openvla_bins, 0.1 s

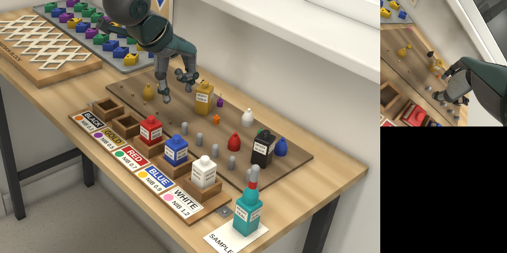R -24 -69 945, 3 86 52, 71 -38 59, 26, tips 15 18 125, 15 75 125, 7 43 74. Camera 606, 6 -81 -58

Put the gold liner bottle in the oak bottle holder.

137 120 139 122 121 111 72 128 128 128 128 128 128 128 128 128
